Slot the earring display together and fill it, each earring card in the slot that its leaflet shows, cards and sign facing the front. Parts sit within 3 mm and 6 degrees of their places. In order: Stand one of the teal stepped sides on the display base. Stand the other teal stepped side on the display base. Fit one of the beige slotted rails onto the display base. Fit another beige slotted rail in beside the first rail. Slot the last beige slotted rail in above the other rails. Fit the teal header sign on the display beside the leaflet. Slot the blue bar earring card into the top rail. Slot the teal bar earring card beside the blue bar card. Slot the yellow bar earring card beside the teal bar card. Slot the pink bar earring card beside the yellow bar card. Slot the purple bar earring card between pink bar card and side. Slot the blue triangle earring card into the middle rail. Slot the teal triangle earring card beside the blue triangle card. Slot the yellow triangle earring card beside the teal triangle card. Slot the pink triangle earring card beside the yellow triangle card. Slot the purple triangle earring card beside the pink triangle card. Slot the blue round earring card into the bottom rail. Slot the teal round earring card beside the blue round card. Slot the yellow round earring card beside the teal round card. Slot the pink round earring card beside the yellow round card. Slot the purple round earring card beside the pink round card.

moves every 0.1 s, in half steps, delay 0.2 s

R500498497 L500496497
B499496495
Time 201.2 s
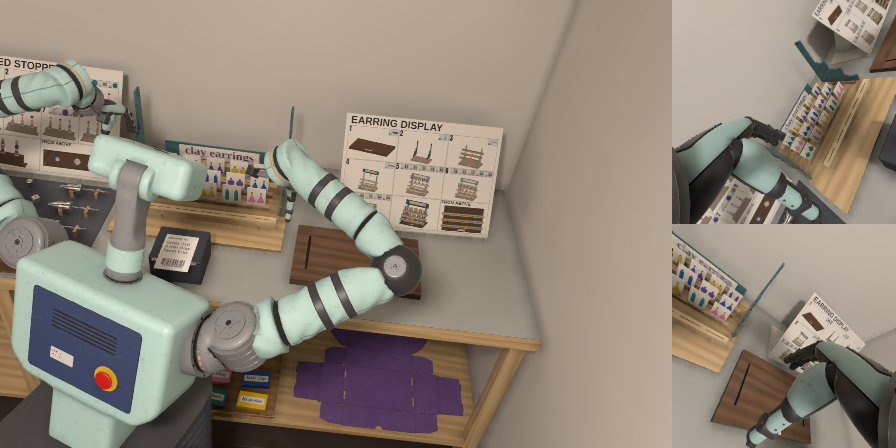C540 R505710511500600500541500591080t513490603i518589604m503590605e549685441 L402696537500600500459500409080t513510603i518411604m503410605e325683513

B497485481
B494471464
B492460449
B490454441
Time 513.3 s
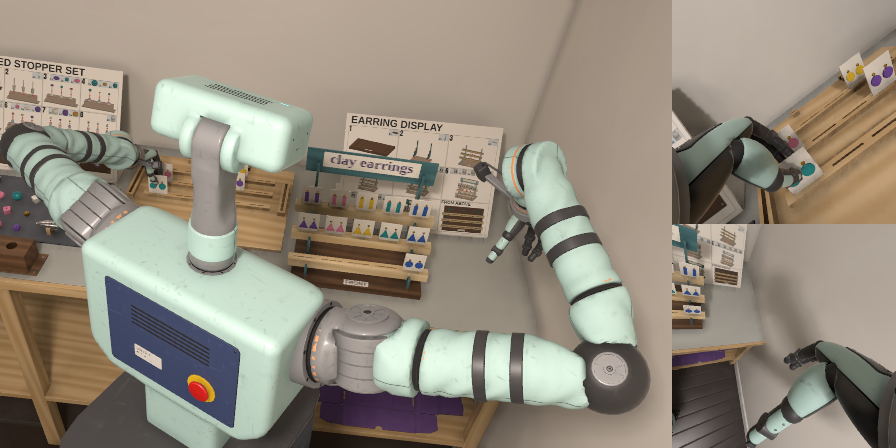C540 R593663434477596487583526550080t513490603i518589604m503590605e599640359 L411752578522597510496511401014t512474605i518447606m503447606e374674492

Lt500494499i500508499m500506499
Lt500494499i500507499m500506499
L500490497t500495500m500506500
L500480497t501500500i500502499m501500500
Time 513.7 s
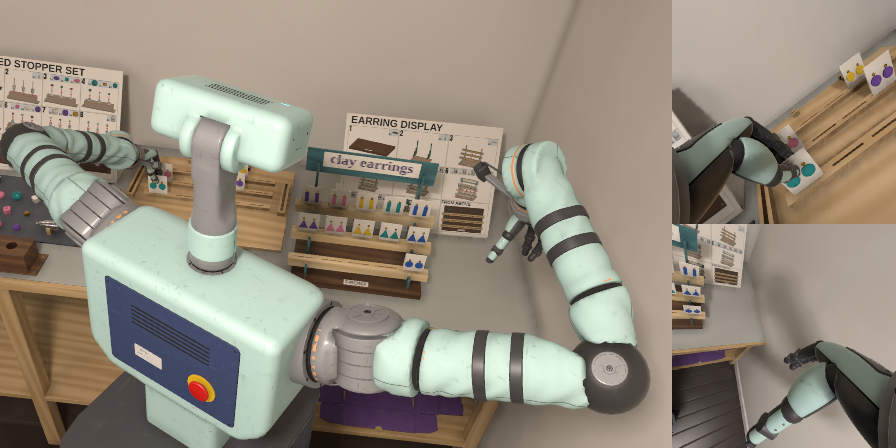C540 R593663434477596487583526550080t513490603i518589604m503590605e599640359 L411752578522597510496511401001t512468604i518455606m503454605e374674492

L500470497t501496498i499504498m500500499
L500460497t501491496i499506497m500501498
L501456499t501489496i499506497m500502498
L500460497
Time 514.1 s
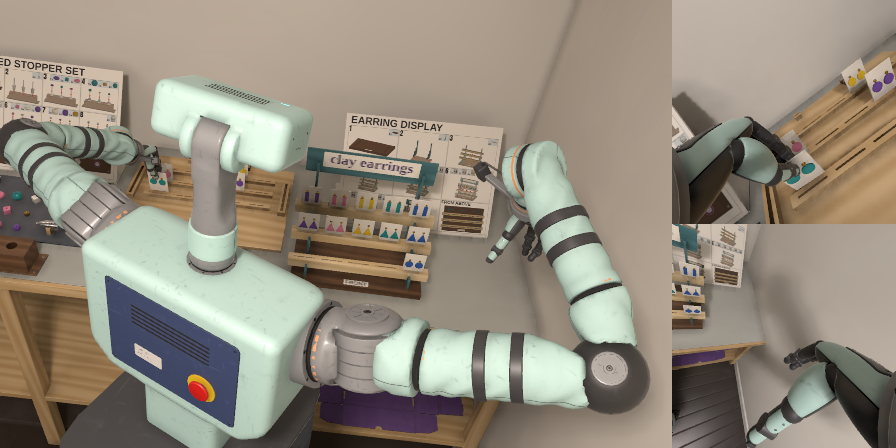C540 R593663434477596486583526550080t513490603i518589604m503590605e599640359 L411746578521597510496511401000t513467604i517457605m503455605e373670491

L500470497i500507498m500503499
hold
hold
hold
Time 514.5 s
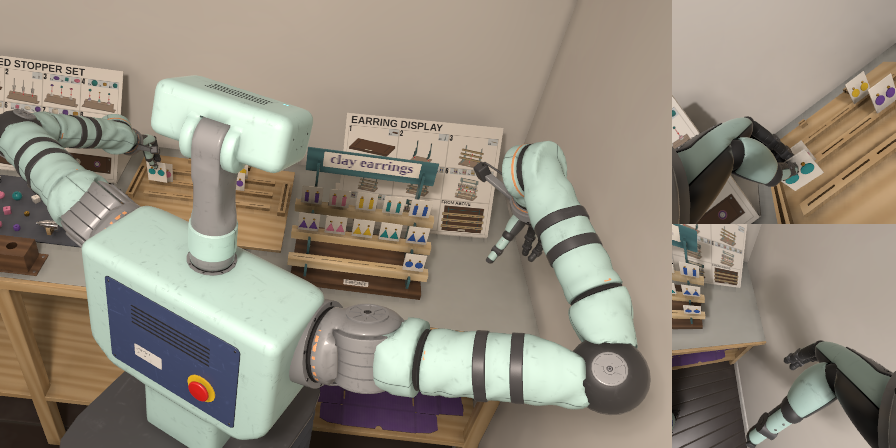C540 R593663434477596487583526550080t513490603i518589604m503590605e599640359 L411740578522597510496511401000t513467604i518457606m503455605e372667491

hold
L507480479
L518464456
L535452439503500500500
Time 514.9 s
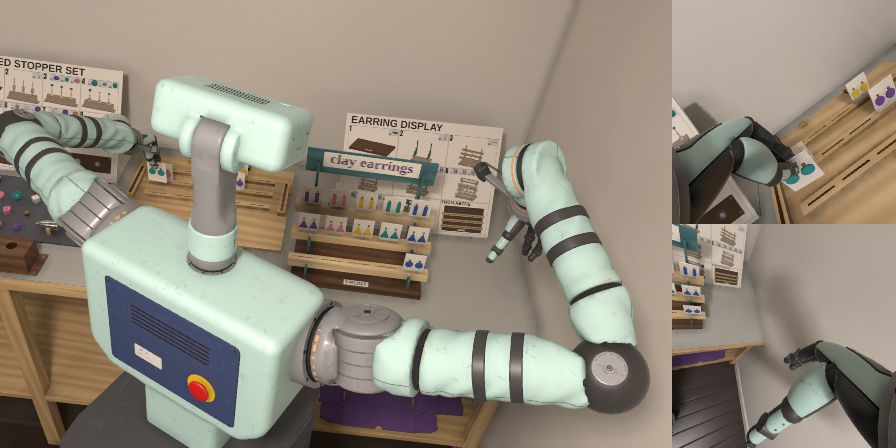C540 R593663434477596486583526550080t513490603i518589604m503590605e599640359 L412738575521597510496511401000t513467604i518458606m503455605e371665490

L550450428504500499500
L562452424507500496500
L571458427508500494500
L578466431506500494500
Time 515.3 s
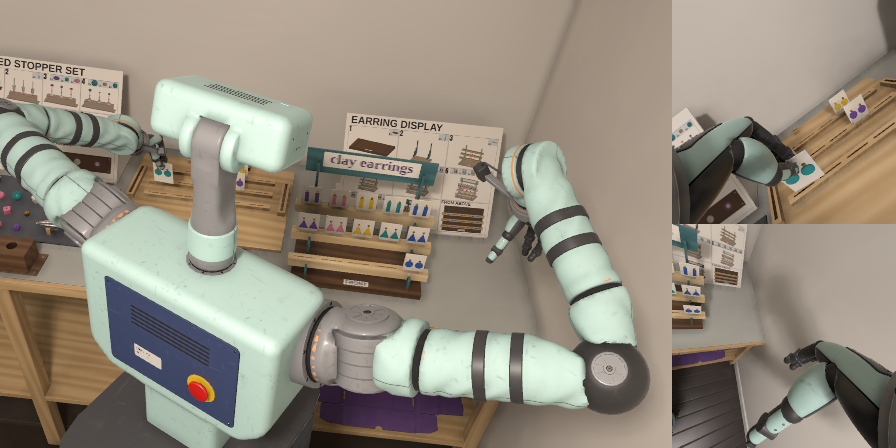C540 R593663434477596487583526550080t513490603i518589604m503590605e599640359 L424728560523596515497516401000t513467604i518458606m503455605e367656484

L585472435506500494500
L588478438507500496500
L588482441508500494500
L589484442508500494500e524556533
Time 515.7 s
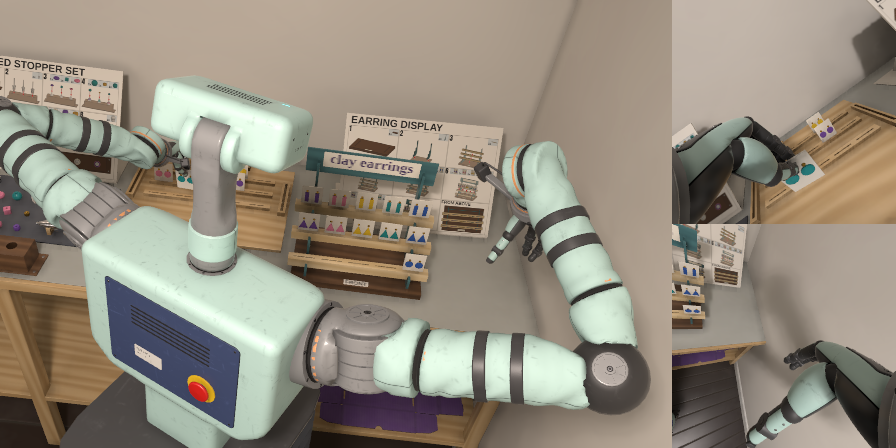C540 R593663434477596486583526550080t513490603i518589604m503590605e599640359 L440723548525595520498521402000t513467604i518458606m503455605e368658485

L592488445507500496500e535568541
L593492446507500496500e548582545
L593494449508498494500e562590545
L593494452510498496500
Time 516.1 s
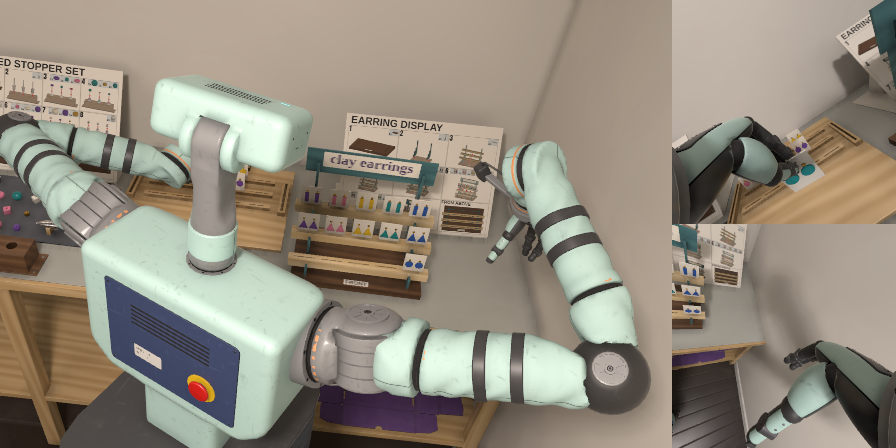C540 R593663434477596487583526550080t513490603i518589604m503590605e599640359 L461721537528592526499527404000t513467604i518458606m503455605e375673493

L595496454508500497500
L595502454507500496500
L596502455508500494500e607582517
L596504455510500496500e613572509
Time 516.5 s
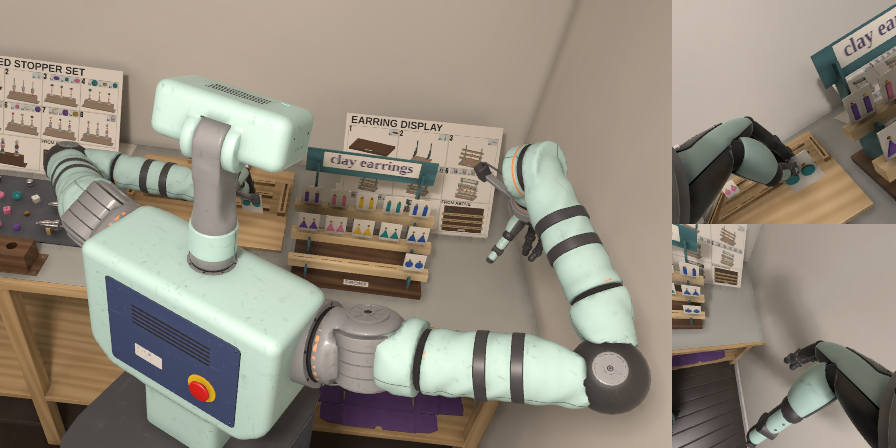C540 R593663434477596486583526550080t513490603i518589604m503590605e599640359 L485721526532589532501533406000t513467604i518458606m503455605e394694501

L596506458510500496500e616562497
L596508461510498496500e612552490
L596508461508500494500e608540483
L596510463507500496500e603528479
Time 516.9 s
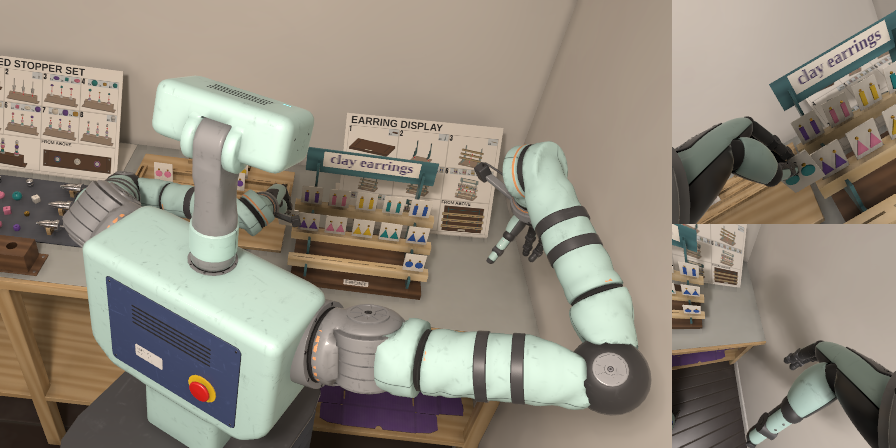C540 R593663434477596486583526550080t513490603i518589604m503590605e599640359 L507723517533586539503540408000t513467604i518458606m503455605e420708501

L596514463507500496500e599526469
L596518466508500494500e593524463
L595520470508500494500e589510468
L595522473508500494500e588492472
